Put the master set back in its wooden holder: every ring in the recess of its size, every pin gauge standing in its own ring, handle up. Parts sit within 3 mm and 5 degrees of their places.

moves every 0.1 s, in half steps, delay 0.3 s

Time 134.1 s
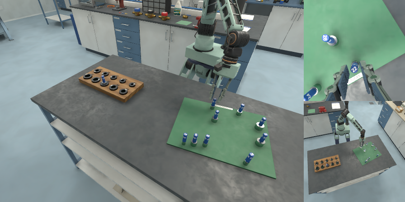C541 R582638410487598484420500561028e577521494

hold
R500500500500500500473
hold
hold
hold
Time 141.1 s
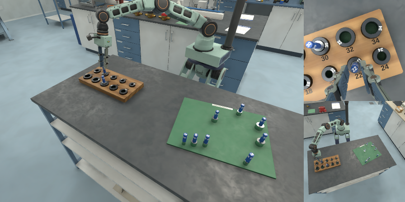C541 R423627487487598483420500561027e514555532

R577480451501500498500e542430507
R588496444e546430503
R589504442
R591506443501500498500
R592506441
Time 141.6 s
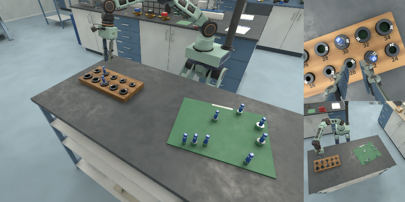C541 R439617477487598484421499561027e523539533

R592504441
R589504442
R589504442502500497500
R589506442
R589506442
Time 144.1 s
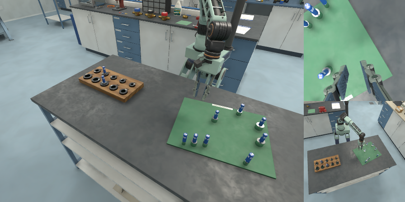C541 R563624398491599489421499561030e568527489

R546520471
R523518483
R507512495
hold
hold
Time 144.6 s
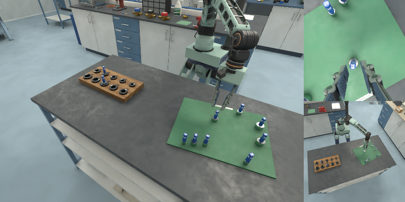C541 R578629388491599489421499561030e575534479

hold
hold
R500512500e489506496
R500526500e488510493
R498540499e494514490
R500544500e499514490
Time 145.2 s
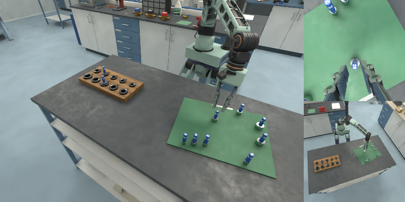C541 R578630388491599489421500561030e574535479

R500530500
R500514500
hold
hold
R500500500500500500470
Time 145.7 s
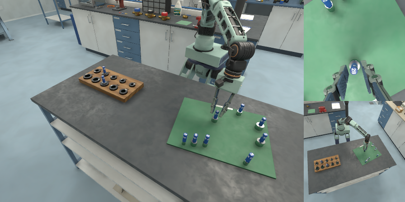C541 R578639388491599489421500561030e573538477

hold
hold
hold
hold
hold
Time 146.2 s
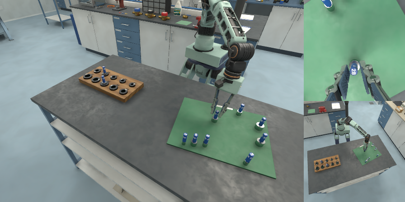C541 R578639388491599489421500561016e573538477

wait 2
R497488501
R488478505
R463470516
R435472530
R411476540501500498500
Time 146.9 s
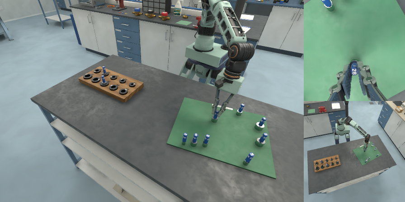C541 R578638388491599489421500561015e572537478

R401482546
R398486548
R399488547
R399490547
R399490547e458492538
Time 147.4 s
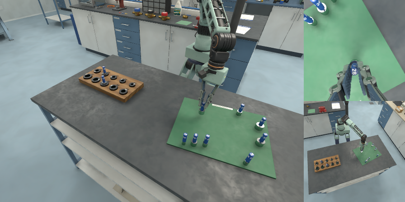C541 R557632397492599489420501561015e563530489

R396490547e458496538
R396490547e462498536
R399490547e463500534
R399488547
R396490547
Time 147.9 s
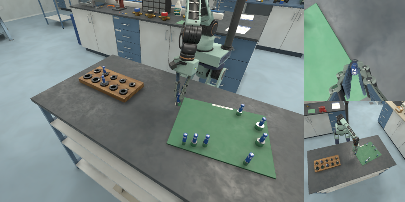C541 R529629410492599489420500561015e552528499

R398490548
R399490547
R400490545
R396490547
R399490547
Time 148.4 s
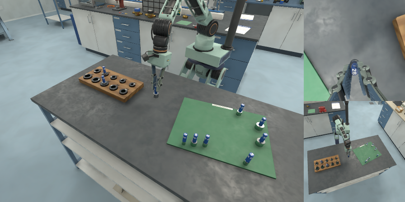C541 R501626423492599489420501561015e542530507

R396490547
R399490547e456538517
R399492547
R399492547
R402496544
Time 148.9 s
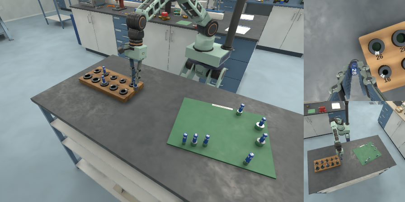C541 R473624436492599489420501561015e531538512

R412502538
R436510529501500503500
R460514519
R482510508
R493506501
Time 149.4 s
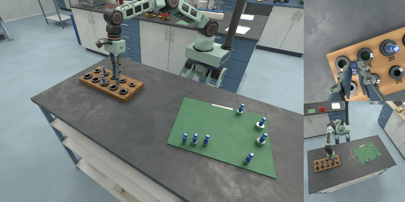C541 R448623447492599489420501561015e521554511

hold
hold
hold
R500512500
R498526499
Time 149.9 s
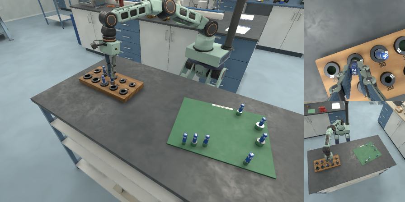C541 R444626449491599489420500561015e520557510

R499530502
R500526500
R500526500499500502500
R500528500
R500520500
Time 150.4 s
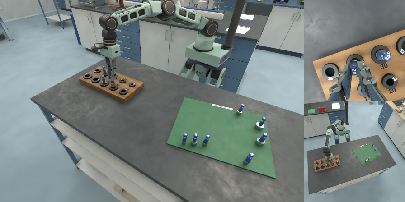C541 R444631449491599489420500561015e519558511

R500508500
hold
R500504500
hold
hold
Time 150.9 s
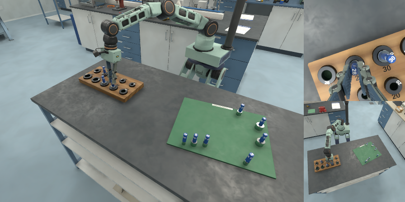C541 R444636449491599489420499561015e519558511

R500504500501500498512
hold
R500504500500500500500
hold
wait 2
R500492500
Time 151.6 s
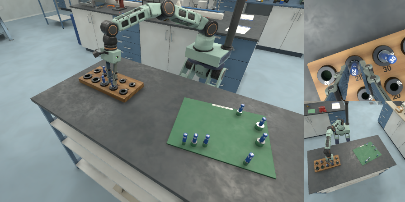C541 R444636449491599489421500561027e519558511

R500478500
R501456498
R501428498
R514420496
R533428491
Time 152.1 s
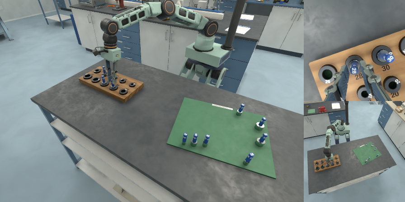C541 R444631449491599489421499561027e520557511

R560452483
R585476474e540422531
R600496473497500501500
R606504470
R606506470497500501500
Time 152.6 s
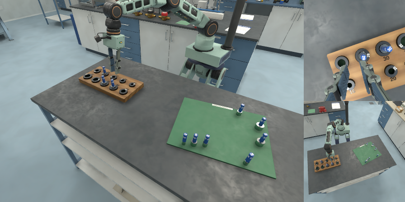C541 R456616445490599489421499561028e527543513

R607508468497500501500
R606506470497500501500
R605506471497500501500
R606508470497498501500
R606508470495498502500
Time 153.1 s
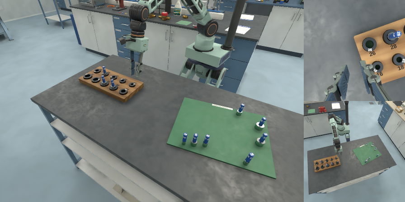C541 R485617437488598486421499561028e541526517

R604506469
R604504469497500501500
R603506468496500503503e541482493
R606508470496500503503
R606506470495500502500
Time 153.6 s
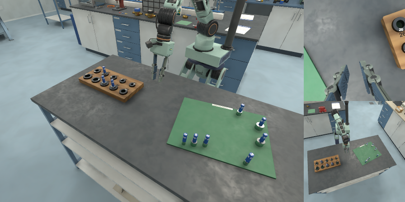C541 R514619428486597482420499560028e555517516

R604506469
R606506470497500501500
R603506468496500503500
R604506469496500503500
R606506470496500503500
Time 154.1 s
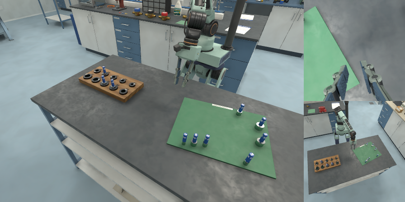C541 R542621420483596479421499561031e567513512

R607506468495500502500
R607506468
R604508469497498501500e526510469
R604508469496498503500e528512465
R606508470496500503500
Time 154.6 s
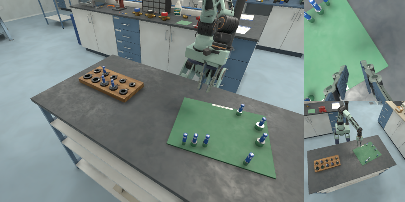C541 R571622412481595476421500561031e577513506

R607508468
R603510468497500501500
R595512473
R579516478
R553522484
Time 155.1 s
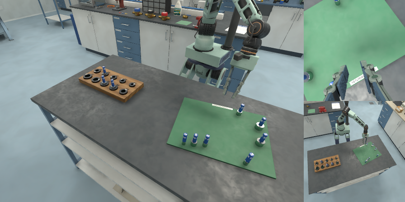C541 R600625403479594473421499561031e587518495

R528520490
R510512499
R503504499
R498502499
hold
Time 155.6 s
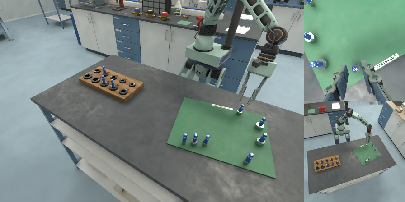C541 R613629400479594473421499561031e593523488

hold
hold
R500512500
R499528502
R499542502
